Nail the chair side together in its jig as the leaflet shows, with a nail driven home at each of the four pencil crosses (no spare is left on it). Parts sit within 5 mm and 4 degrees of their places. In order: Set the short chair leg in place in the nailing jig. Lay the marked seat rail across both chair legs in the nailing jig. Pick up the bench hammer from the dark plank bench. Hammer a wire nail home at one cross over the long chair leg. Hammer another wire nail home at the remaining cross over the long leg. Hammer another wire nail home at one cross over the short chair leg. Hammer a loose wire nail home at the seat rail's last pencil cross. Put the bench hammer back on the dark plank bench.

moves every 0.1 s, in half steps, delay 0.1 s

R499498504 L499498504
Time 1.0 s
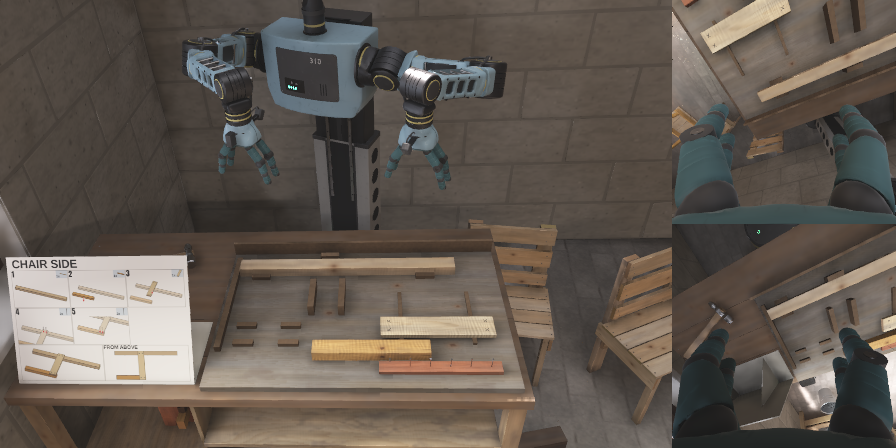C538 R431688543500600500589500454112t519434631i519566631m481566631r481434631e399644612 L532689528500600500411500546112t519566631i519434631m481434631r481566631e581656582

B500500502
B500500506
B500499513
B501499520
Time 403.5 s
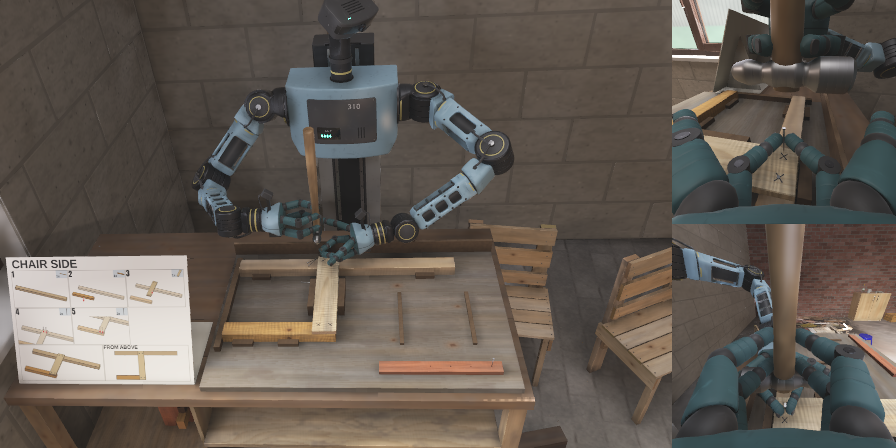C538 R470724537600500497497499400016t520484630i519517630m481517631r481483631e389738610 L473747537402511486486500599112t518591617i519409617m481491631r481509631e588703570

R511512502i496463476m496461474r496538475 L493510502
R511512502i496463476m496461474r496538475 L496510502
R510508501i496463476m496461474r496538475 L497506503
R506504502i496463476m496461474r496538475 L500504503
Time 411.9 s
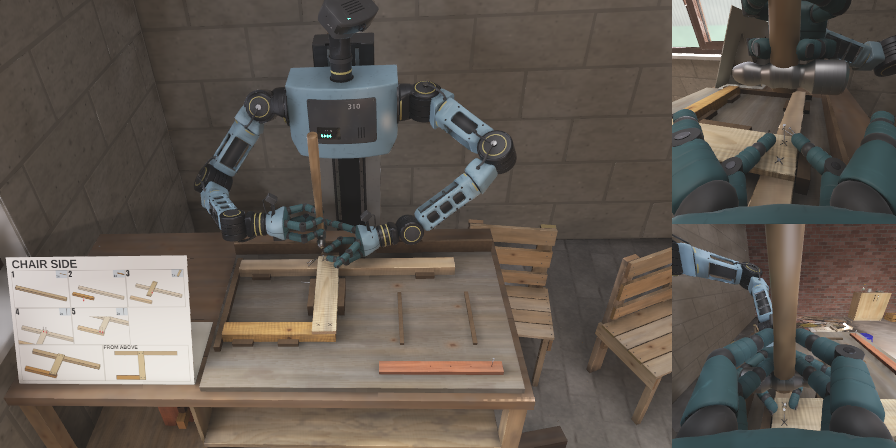C538 R472727537600500497497499400016t519485630i519517630m481517631r481483630e390739610 L476750537402511486486500599112t518591617i519409617m481483631r481517631e590704572

R496448502499500489500 L510498503
R492430501499500483500 L522498505
R497550500500500497500 L545498509
R509678502501500517500e525528516 L566496512
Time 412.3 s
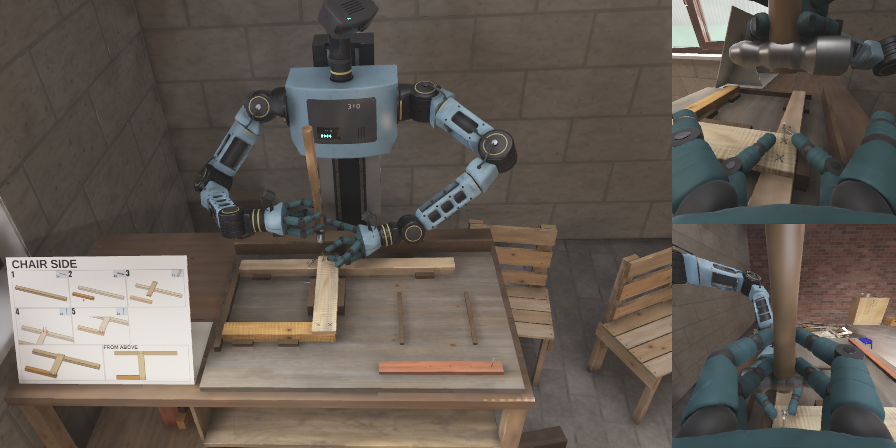C538 R471720537600494497497499400016t519485630i519517630m481517631r481483630e391740610 L479750538402511485485500599112t518591617i519409617m481483631r481517631e593702573

R505576504502500507500e509510508 L583488513
R496404505499500489500e488484487 L593476511
R497462503500500497500e494494495 L599468501500494500500
R505616507501498514500e516516506 L599466482500486500500
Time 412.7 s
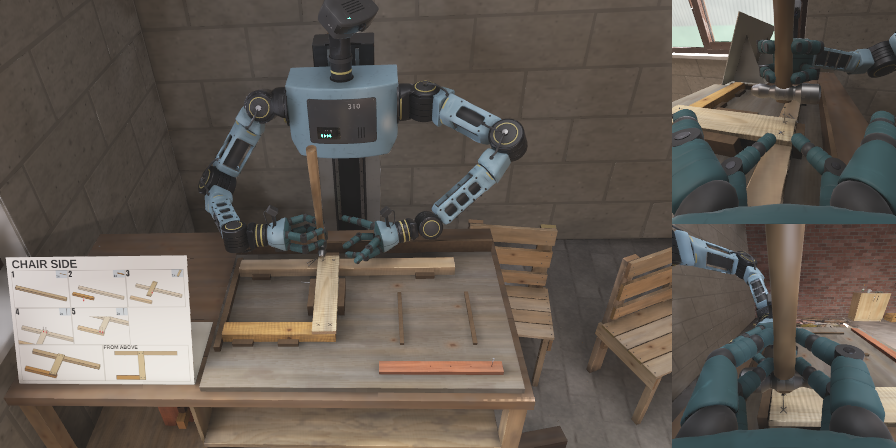C538 R471726536600495497497499400016t519485630i519517630m481517631r481483630e391740610 L494747539402511485485500599112t518591617i519409617m481483631r481517631e602696582

R502554504500500506500e509510505 L594476454499476502500
R495392503499500486500e489486488 L588486428499468502500
R497462500501500496500e494494498 L585494413500460500500
R505606504500498513500e516514506 L584494408500458500500
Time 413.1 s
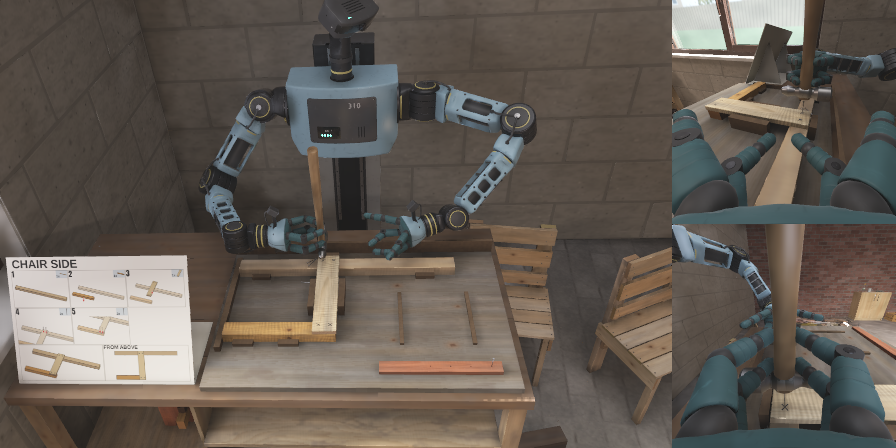C538 R471727536600495497497499400016t519485630i519517630m481517631r481483630e392741610 L510744530405510470470500595112t518591617i519409617m481483631r481517631e609694591

R502546504500500506500e507508504 L584496408500456500500
R495388506500500487500e488484490 L584496408500454500500
R497460503501500496500e493494496 L583498406500454500500
R505608504500498513500e516514506 L583496406500454500500
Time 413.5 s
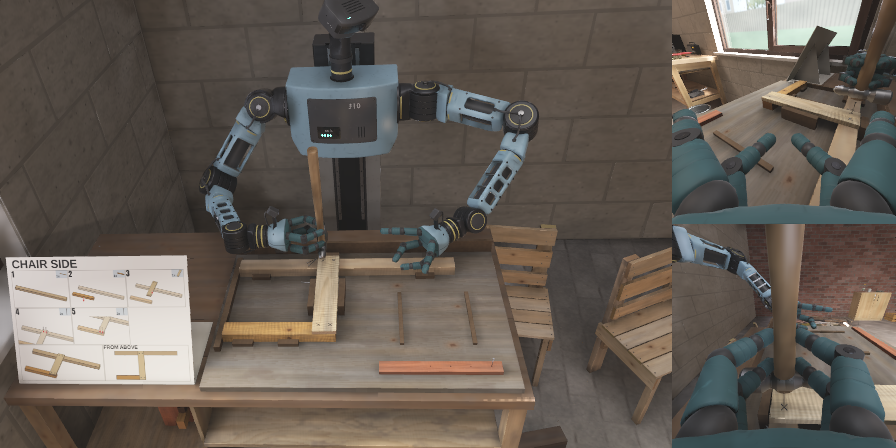C538 R471727536600495497497499400016t519485630i519517630m481517631r481483630e392741610 L526743513416511446446500584112t518591617i519409617m481483631r481516631e611695594

R502548504500500506500e507508504 L583496406500454500500
R495388506500500487500e488484490 L582496407500454500500
R497460503501500496500e494494498 L583500406500454500500
R505608504500498513500e516516506 L583498406498454499500
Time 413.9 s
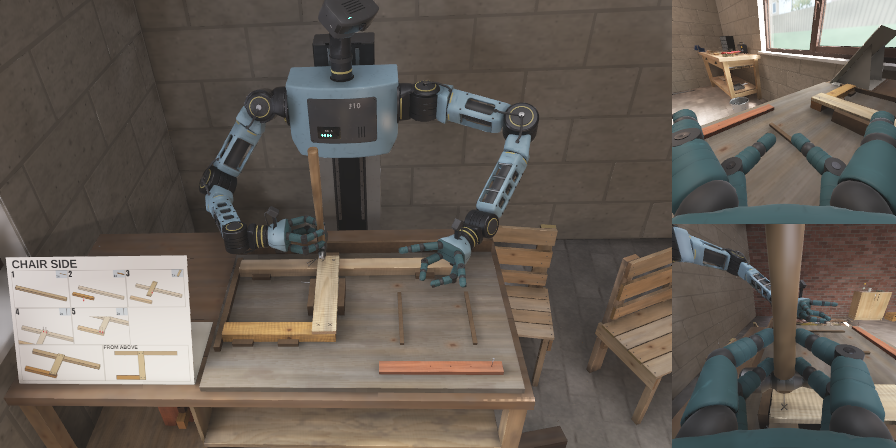C538 R471727536600496497497499400016t519485630i519517630m481517631r481483630e392741610 L541743496434511426425500567112t518591617i519409617m481483631r481516631e610697593

R502548504500500506500e507510504 L582498407500454500500
R493390505499500486500e488486490 L581496406500456500500
R497460503501500496500e494494498 L579500405500456500500
R505608504500498513500e516514506 L577500408500458500500
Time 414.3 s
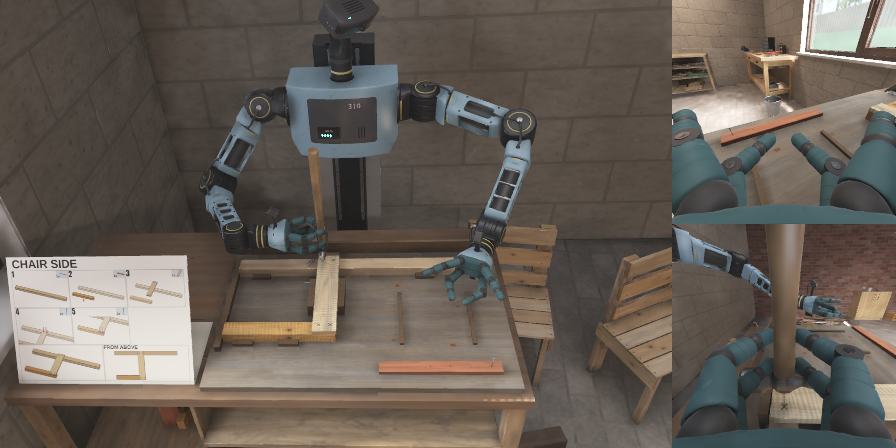C538 R471728536600495497497499400016t519485630i519517630m481517631r481483630e392741610 L556743478456510411411500545112t518591617i519409617m481483631r481516631e607700588

R502548504500500506500e507508504 L562506416500464500500
R493388505499500486500e488484490 L542512426500472500500
R496460505501500496500e494494498 L522524437
R505608504501498511500e516514506 L507528448
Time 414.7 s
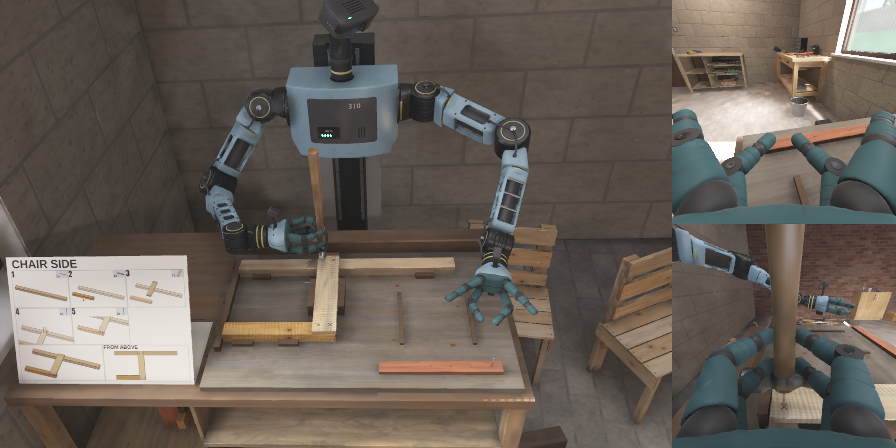C538 R471728536600495497496499400016t519485630i519517630m481517631r481483630e392741610 L567744463474510404404500526112t518591617i519409617m481483631r481516631e600703580

R502548504502500504500e507508504 L500524463501496498500
R495388506500500487500e489484488 L497518476
R496460505500500497500e494494498 L496510486
R506606505500498513500e517516504
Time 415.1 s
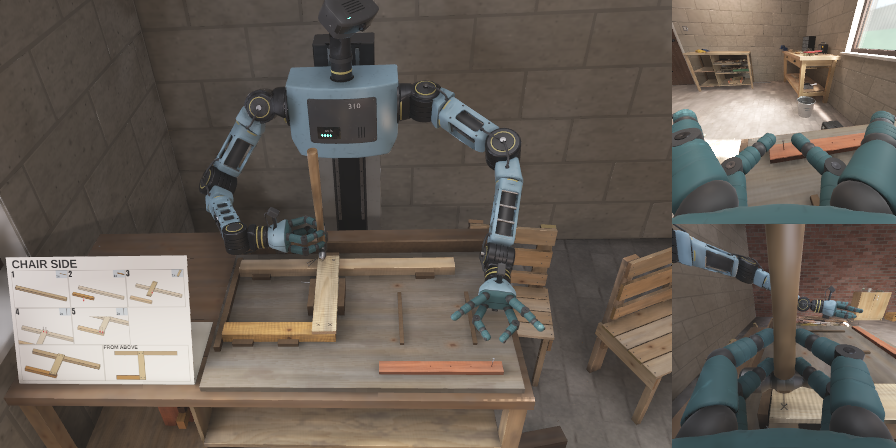C538 R471732536600497496496500400016t519485630i519517630m481517631r481483630e392741611 L567748457476511404403500524112t518591617i519409617m481483631r481516631e595705576

R502548504499500504500e507510504
R493388505499500486500e488486487
R497460503501500496500e493494496 L499500502
R506608505501498514500e517514504
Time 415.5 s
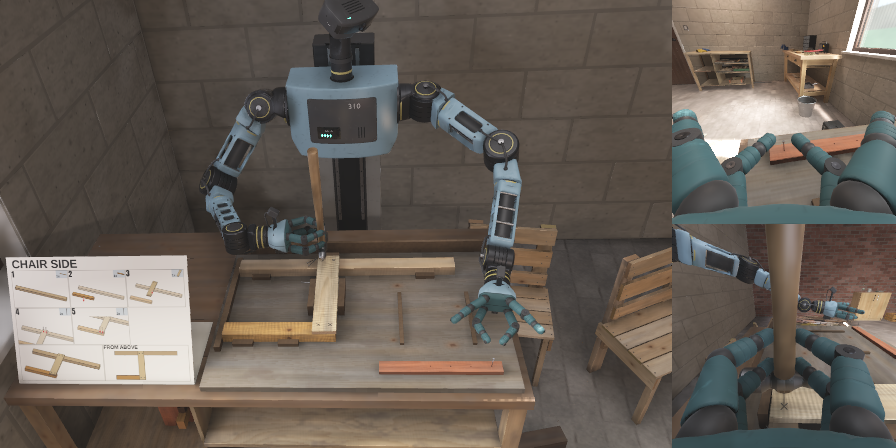C538 R471728536600495497496499400016t519485630i519517630m481517631r481483630e392741611 L567749456476511403403500524112t518591617i519409617m481483631r481516631e594706575

R502548504500500506500e507508504
R493388505499500486500e489484488
R496460502501500496500e495494496
R505608504500498513500e517514504
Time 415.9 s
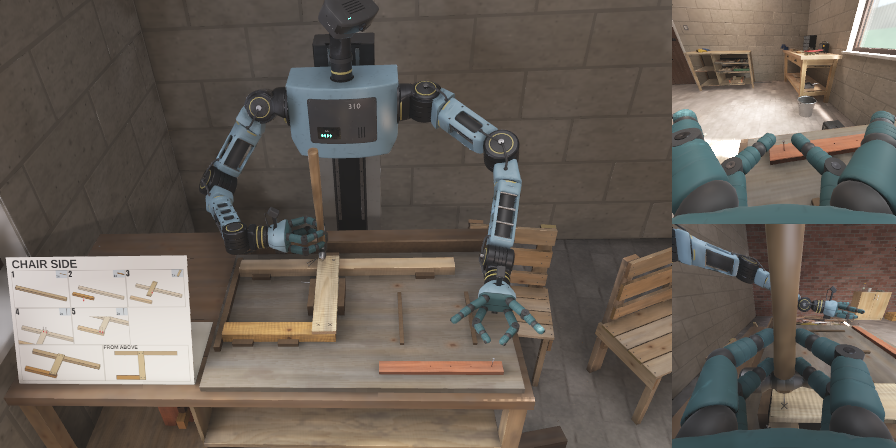C538 R471732537600497496496499400016t519485630i519517630m481517631r481483630e392742611 L567749456476511403403500524112t518591617i519409617m481483631r481516631e594706575

R503550505500500506500e507508504
R495388506499500486500e488486490
R497460503501500496500e494494498
R505606504500498513500e517514504
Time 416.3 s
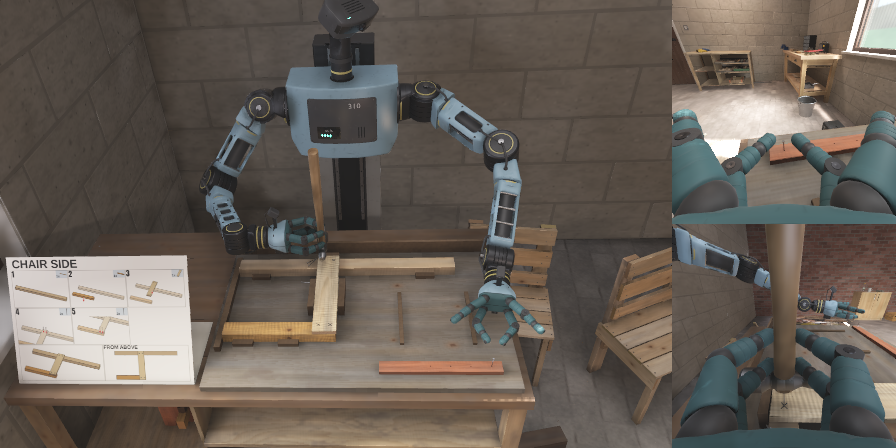C538 R471728536600495497497499400016t519485630i519517630m481517631r481483630e392741611 L567749456476511403403500524112t518591617i519409617m481483631r481516631e594706575

R502548504500500506500e507508504
R493372505499500486500e486482485
R495360506501500490500
R502448507500498506500
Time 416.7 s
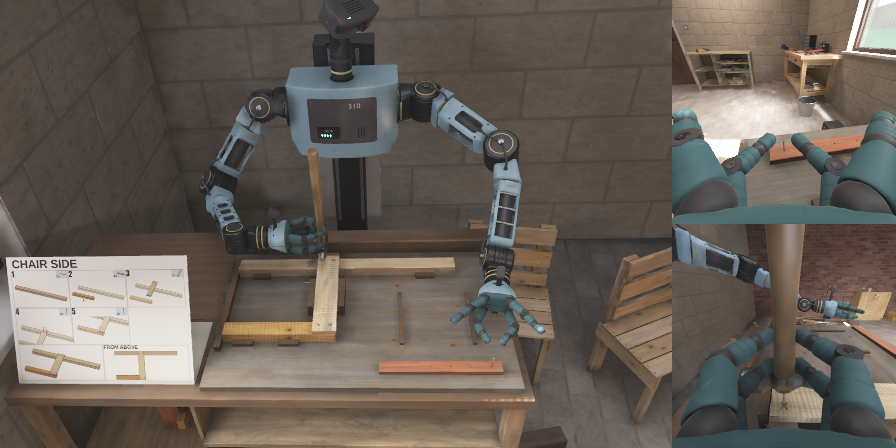C538 R471732536600497496496499400016t519485630i519517630m481517631r481483630e392742611 L567749456476511403403500524112t518591617i519409617m481483631r481516631e594706575

R506520505
R505522504499500507500
hold
hold
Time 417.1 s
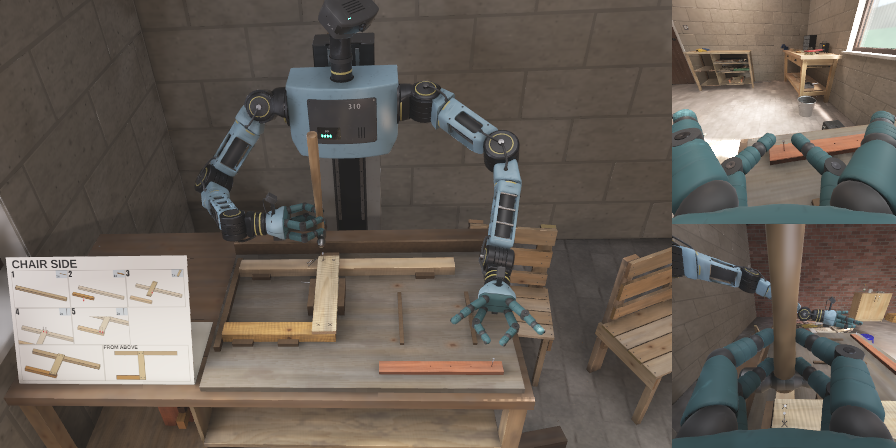C538 R472727537600500497497499400016t519485630i519517630m481517631r481483630e391739610 L567749456476511403403500524112t518591617i519409617m481483631r481516631e594706575

hold
hold
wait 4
R495460503501500490500
R490452502500500484500
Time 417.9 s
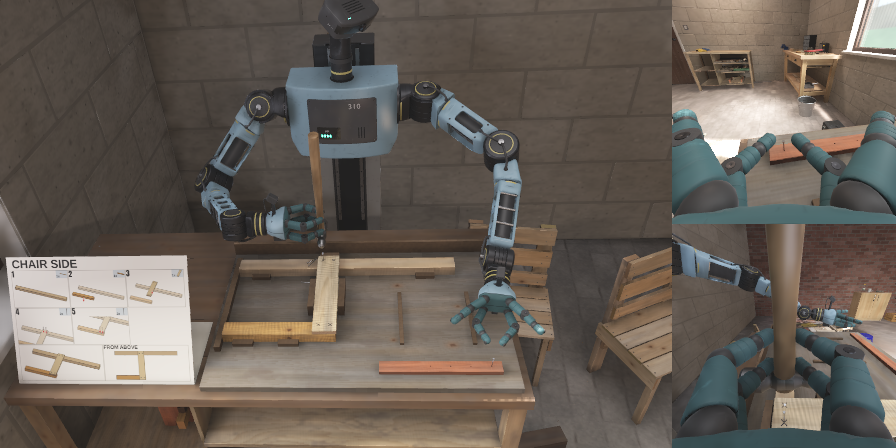C538 R472726537600500497497499400016t519485630i519517630m481517631r481483630e391739610 L567749456476511403403500524112t518591617i519409617m481483631r481516631e594706575

R497572500500500497500 L497496503
R506690502500500516500e531532516
R503576503500500506500e510512506
R493394505499500489500e485482487
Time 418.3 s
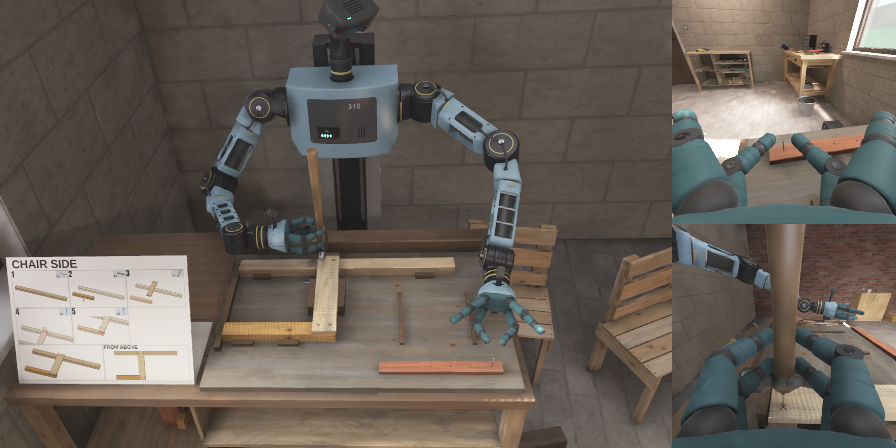C538 R472740537600499497497499400016t519485630i519517630m481517631r481483630e393743611 L567748456476511403403500524112t518591617i519409617m481483631r481516631e594706575

R496460505501500498500e491492495
R506606505501500514500e515514505
R503548505502500504500e507508504
R493388505499500486500e490484487
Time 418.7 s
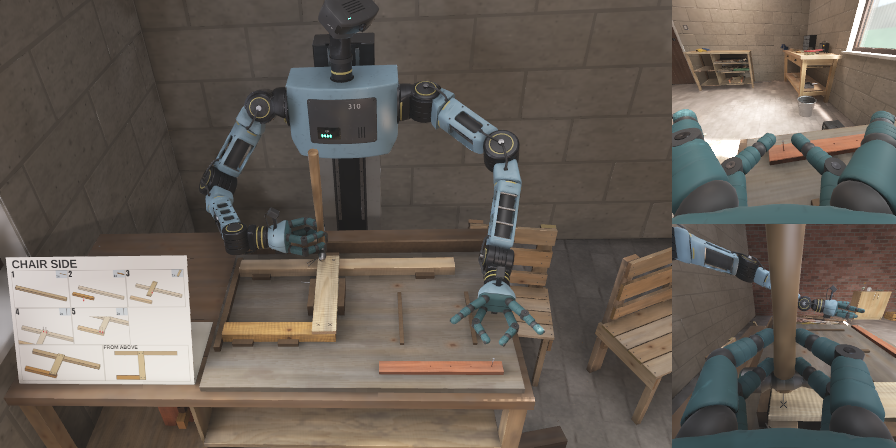C538 R472740537600500497497499400016t519485630i519517630m481517631r481483630e394743612 L567748456476511403403500524112t518591617i519409617m481483631r481516631e594706575

R496460502501500496500e494494495
R505608504500498513500e516514503
R503550505500498506500e509508502
R495388506500500487500e489484488
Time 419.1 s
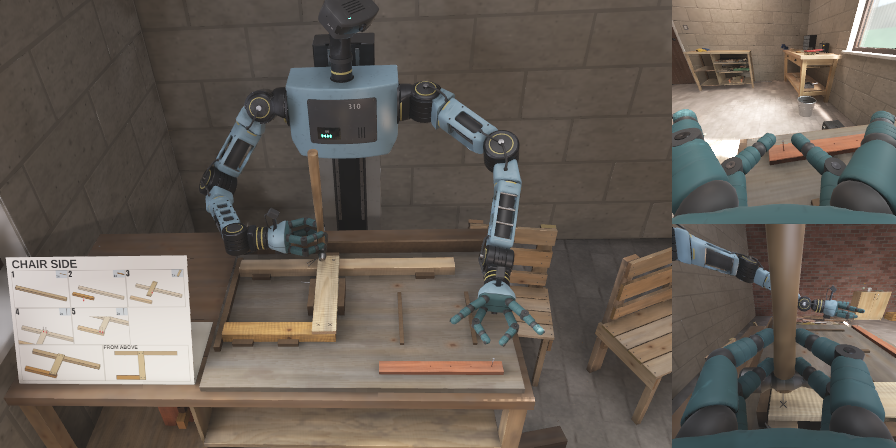C538 R472740537600499497497499400016t519485630i519517630m481517631r481483630e394743611 L567748456476511403403500524112t518591617i519409617m481483631r481516631e594706575

R497460503500500497500e494494498
R505606504500500513500e517514504
R502548504500500506500e507508504
R493388505499500486500e488486487
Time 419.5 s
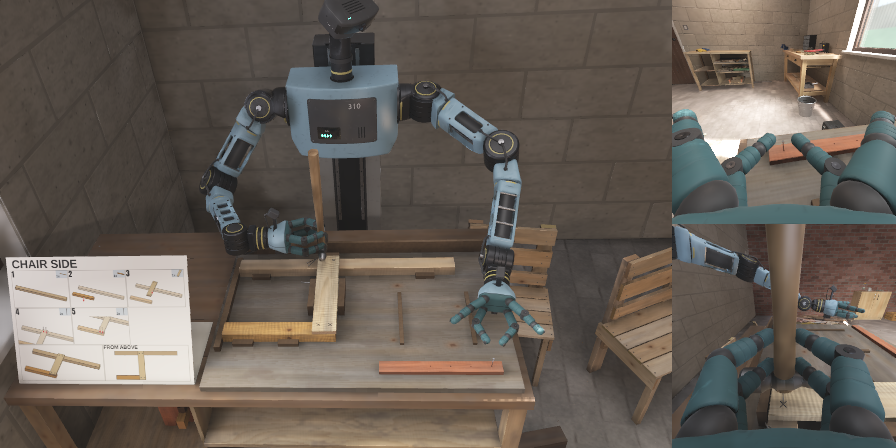C538 R472740537600499497497499400016t519485630i519517630m481517631r481483630e393742612 L567748456476511403403500524112t518591617i519409617m481483631r481516631e594706575

R497462503501500496500e494496495
R505606504500498513500e517514504
R502548504500498506500e507508504
R495388506499500486500e489484488
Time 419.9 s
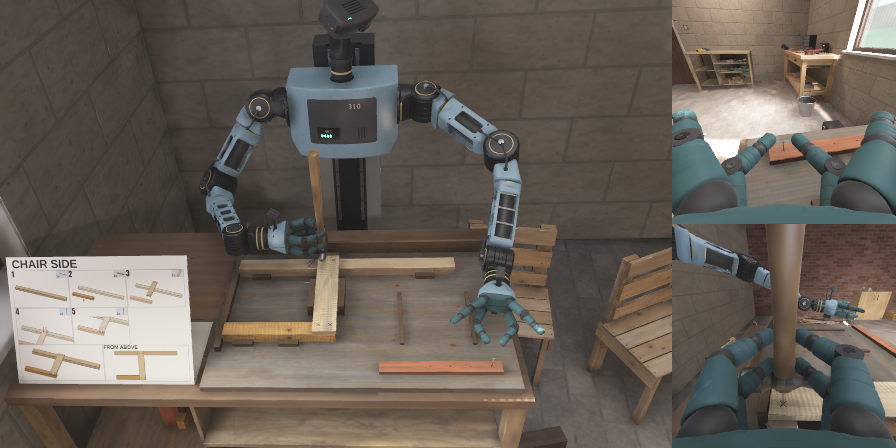C538 R472740537600499497497499400016t519485630i519517630m481517631r481483630e393742611 L567748456476511403403500524112t518591617i519409617m481483631r481516631e594706575

R497462503501500496500e494494498
R505606504500500513500e517514504
R502548504500500506500e507508504
R495388506500500487500e488486487
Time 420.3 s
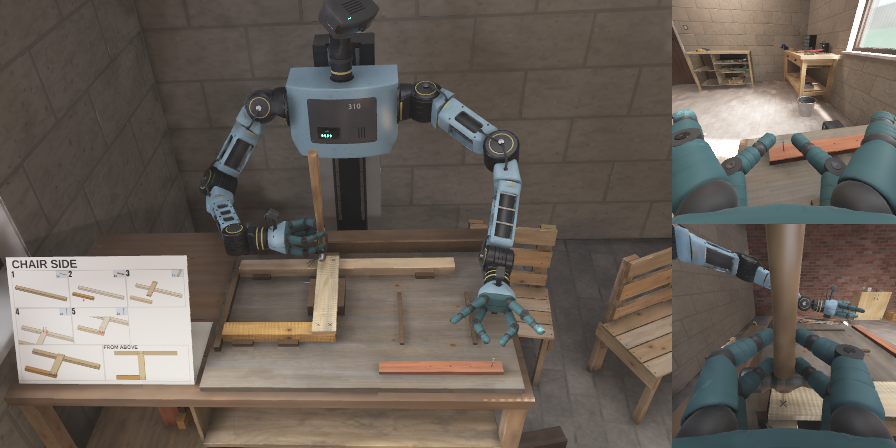C538 R472740537600499497497499400016t519485630i519517630m481517631r481483630e393742612 L567748456476511403403500524112t518591617i519409617m481483631r481516631e594706575

R497462503501500496500e494494495
R505606504500498513500e517514504
R502548504500500506500e509508502
R495388506499500486500e489484488
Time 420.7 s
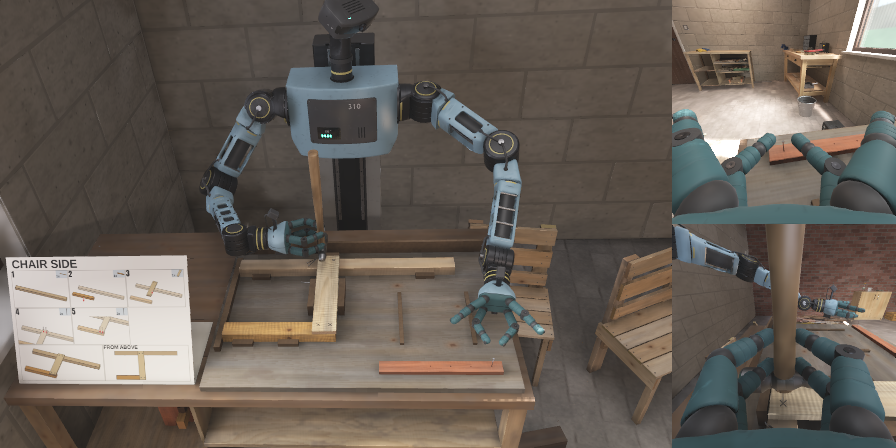C538 R472740537600499497497499400016t519485630i519517630m481517631r481483630e393742612 L567748456476511403403500524112t518591617i519409617m481483631r481516631e594706575

R499462504501500496500e494494498
R506606502500500513500e517514504
R502548504500500506500e509508502
R493388505500500487500e488486487
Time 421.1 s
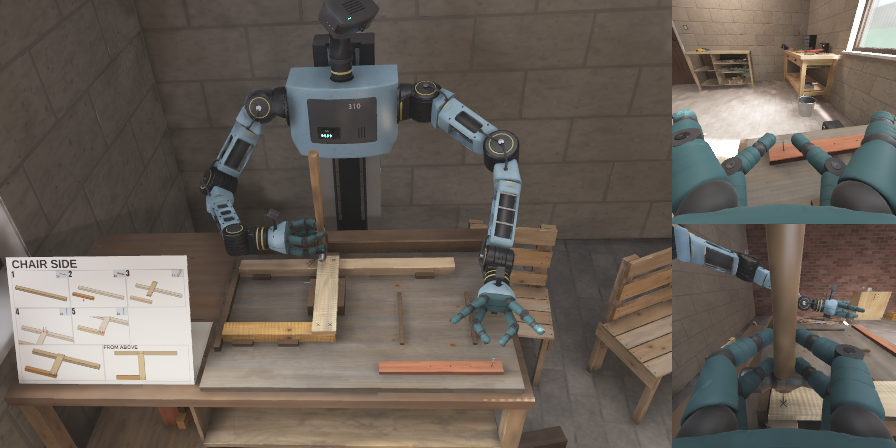C538 R472740537600500497497499400016t519485630i519517630m481517631r481483630e394743612 L567748456476511403403500524112t518591617i519409617m481483631r481516631e594705575

R497462503501498496500e494494495
R505606504500498513500e516514503
R503548505499500504500e507508504
R495388506499500486500e488486490
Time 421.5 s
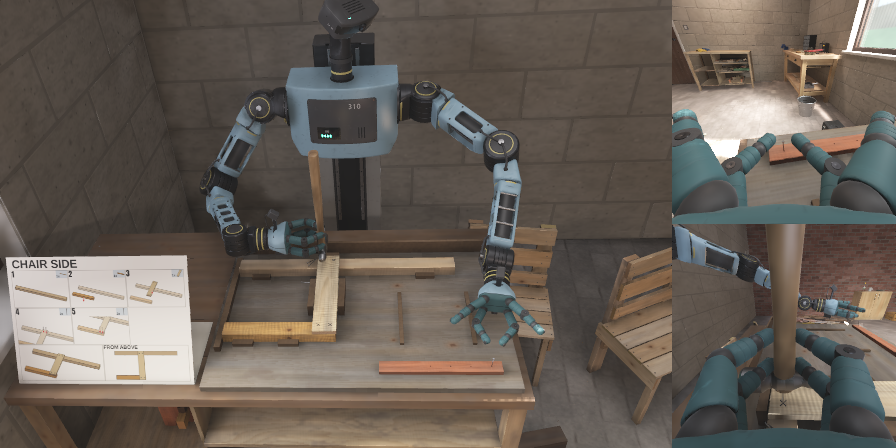C538 R472740537600500497497499400016t519485630i519517630m481517631r481483630e394743612 L567748456476511403403500524112t518591617i519409617m481483631r481516631e594706575

R497460503501500496500e494494498
R505606504501500514500e517514504
R502548504500500506500e507508504
R495388506499500486500e489486488
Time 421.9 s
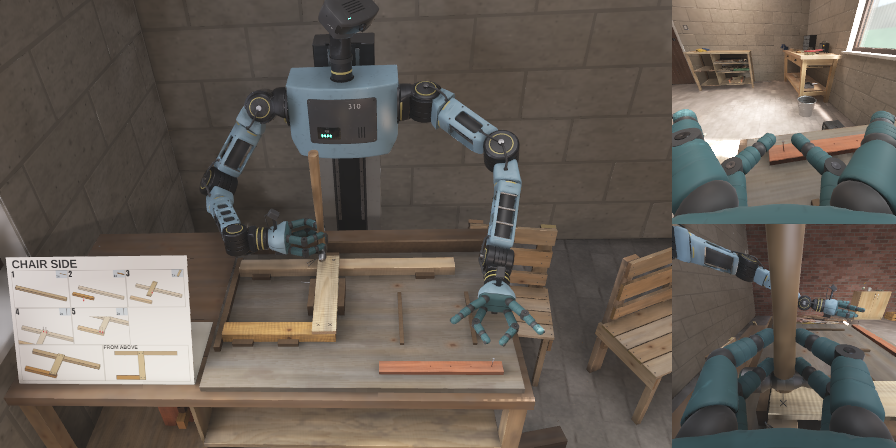C538 R472740537600500497497499400016t519485630i519517630m481517631r481483630e394743612 L567748456476511403403500524112t518591617i519409617m481483631r481516631e594706575

R497460503501500496500e495494496
R505606504500498513500e517514504
R502548504500498506500e509508502
R493388505499500486500e488486487
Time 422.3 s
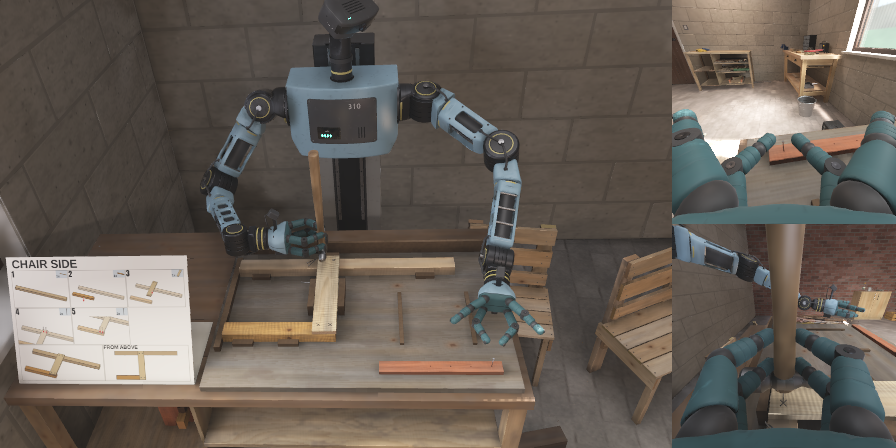C538 R472741537600499497497499400016t519485630i519517630m481517631r481483630e393743612 L567748456476511403403500524112t518591617i519409617m481483631r481516631e594706575

R497460503501500496500e494494498
R506608505500500513500e517514504
R503548505502500504500e507508504
R493388505499500486500e489486488
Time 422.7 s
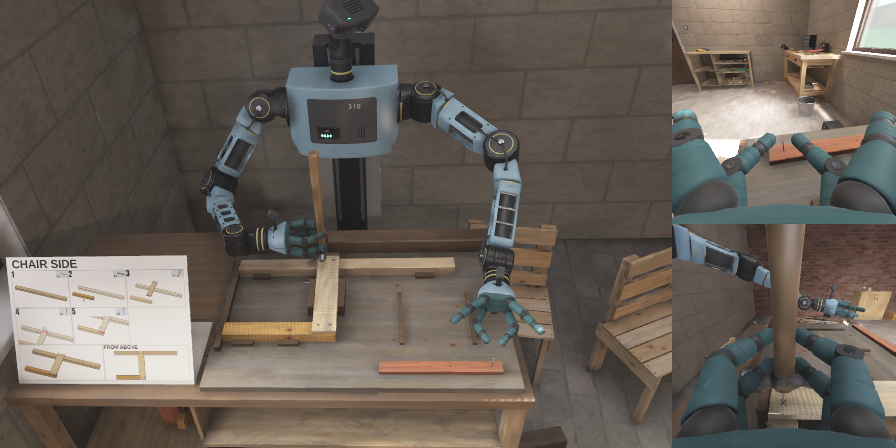C538 R472741537600499497497499400016t519485630i519517630m481517631r481483630e393743612 L567748456476511403403500524112t518591617i519409617m481483631r481516631e594706575

R497460503501500496500e495496496
R505606504500498513500e517514504
R503548505500498506500e507508504
R493376505499500486500e486482485
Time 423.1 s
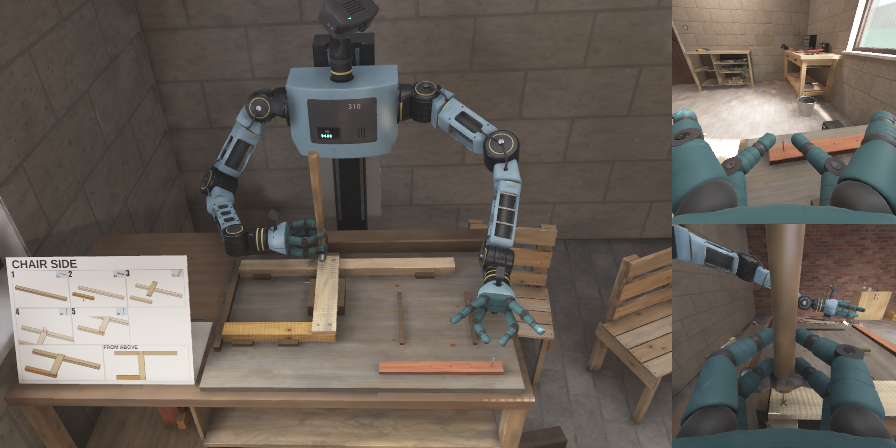C538 R472741537600500497497499400016t519485630i519517630m481517631r481483630e394743612 L567748456476511403403500524112t518591617i519409617m481483631r481516631e594706575

R495386506501500490500
R500500506499500504500
R505584507501500511500
R503582503
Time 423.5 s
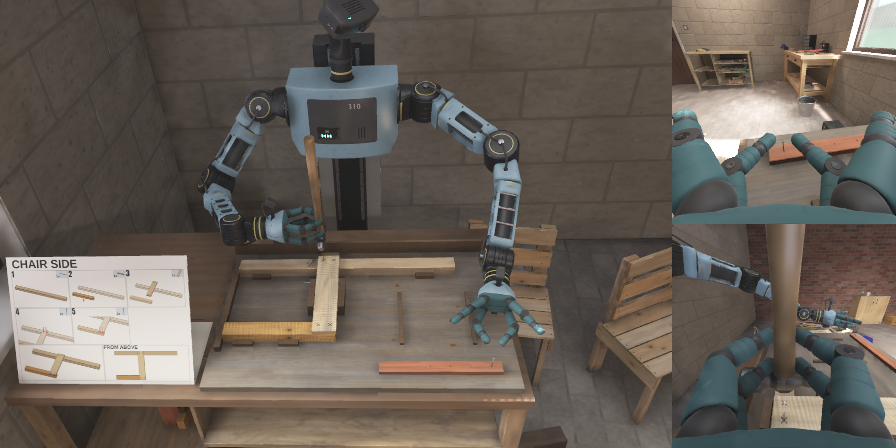C538 R471734537600499497497499400016t519485630i519517630m481517631r481483630e393742611 L567748456476511403403500524112t518591617i519409617m481483631r481516631e594706575

R500550503
R500528503
hold
hold
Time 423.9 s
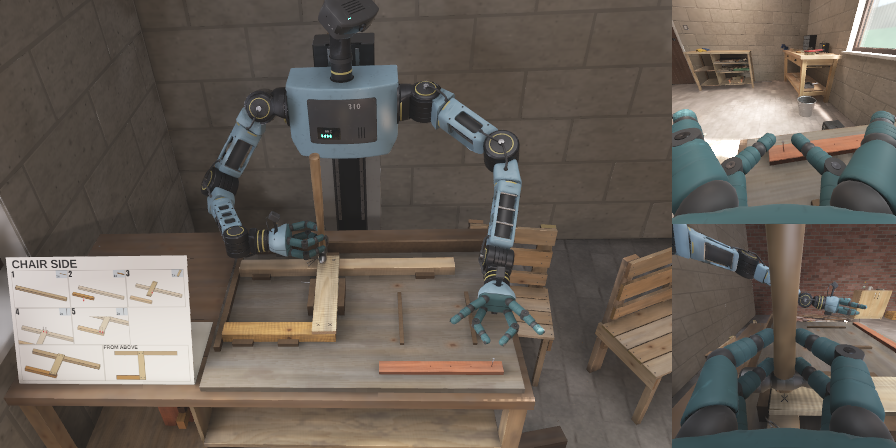C538 R472741537600500497497499400016t519485630i519517630m481517631r481483630e394743612 L567748456476511403403500524112t518591617i519409617m481483631r481516631e594706575

R500502503
hold
R499502502
hold
R499488502500500497500
R494414500501500490500
R493362502500500484500e483478483
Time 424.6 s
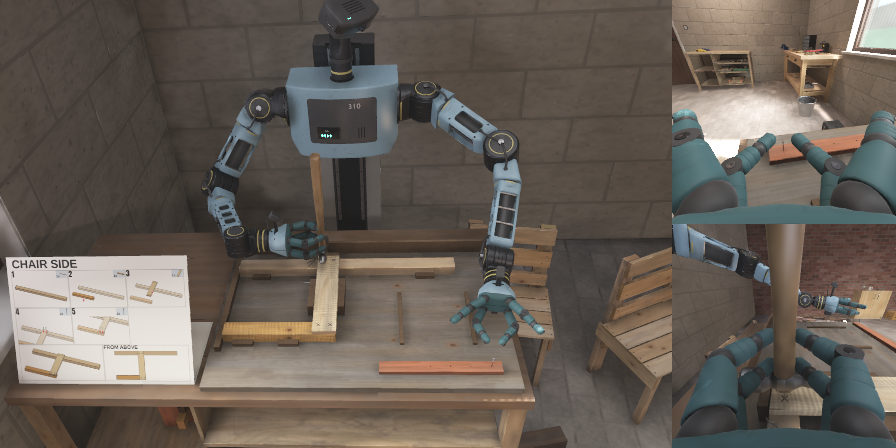C538 R472740537600499497497499400016t519485630i519517630m481517631r481483630e394743612 L567749456476511403403500524112t518591617i519409617m481483631r481516631e594706575

R497490503500500500500e497494495
R506642505500500516500e519516506
R502562504500500506500e510510503
R495392503499500486500e489486488
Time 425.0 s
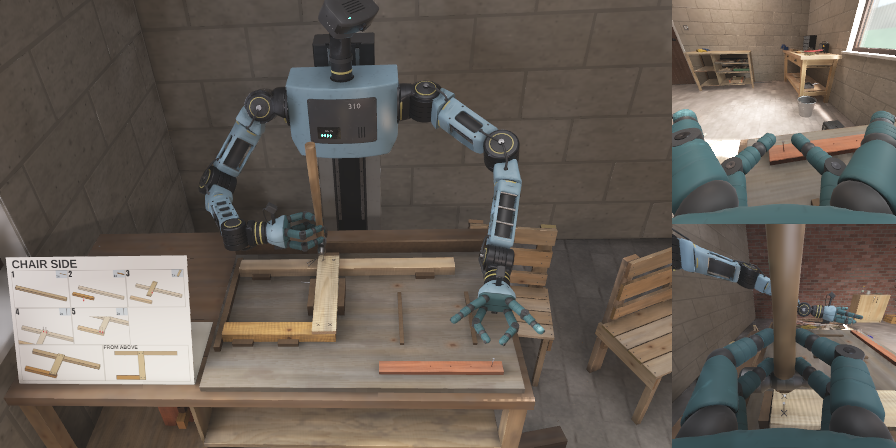C538 R472741537600499497497499400016t519485630i519517630m481517631r481483630e394743612 L567748456476511403403500524112t518591617i519409617m481483631r481516631e594705575

R499462502500500497500e495496496
R507608504500498513500e517514502 L500498503
R503548505502498504500e509508502
R493388505500500487500e488484490
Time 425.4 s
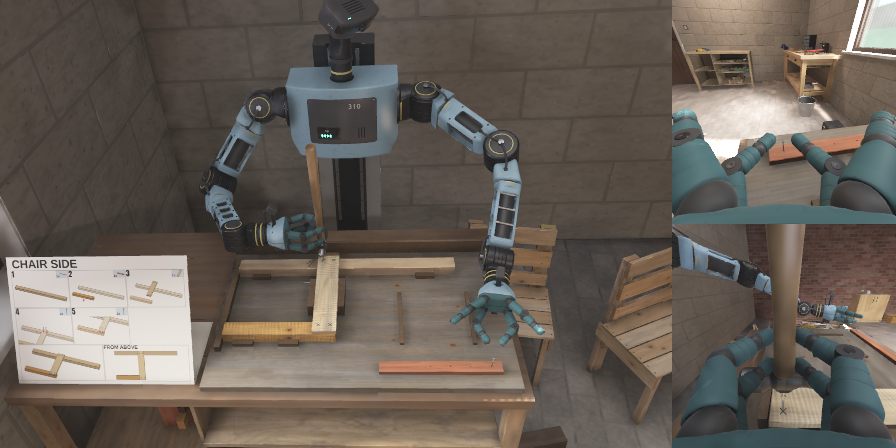C538 R472741537600499497497499400016t519485630i519517630m481517631r481483630e394743612 L567748456476511403403500524112t518591617i519409617m481483631r481516631e594706575

R497462503501500496500e494494498
R505606504500500513500
R502548504500500506500
R493388505500500487500
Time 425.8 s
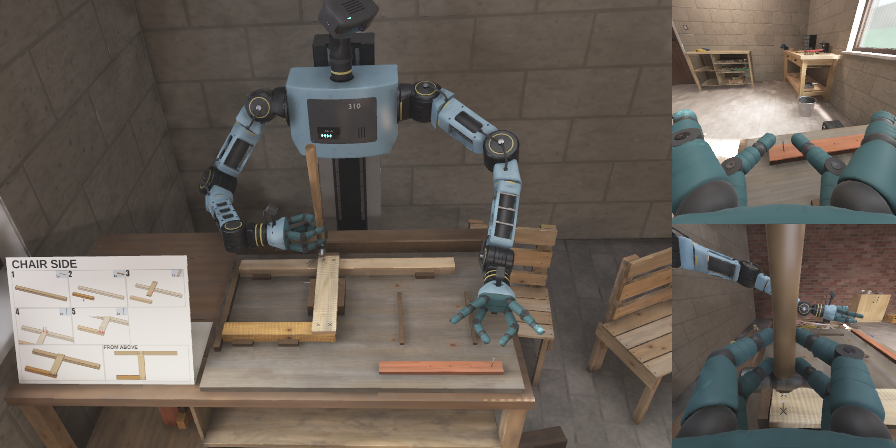C538 R472739537600499497497499400016t519485630i519517630m481517631r481483630e394743612 L567749456476511403403500524112t518591617i519409617m481483631r481516631e594706575

R497462503501500496500e493494496
R505606504500498513500e513512503
R502548504499500504500e506506502
R493386505499500486500e488486490
